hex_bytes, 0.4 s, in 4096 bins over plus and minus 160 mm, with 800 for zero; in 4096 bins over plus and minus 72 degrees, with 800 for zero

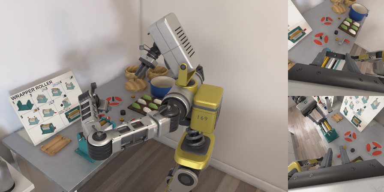R -37 615 1275, -60 71 -38, -53 0 85, 24. L -215 703 1065, 19 69 70, 97 0 -26, 59. Base. Camera 1794, 0 51 86, 100 1 0

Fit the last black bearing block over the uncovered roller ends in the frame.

800800800800800800C7B7A77E9A756D77E29268D8800800800
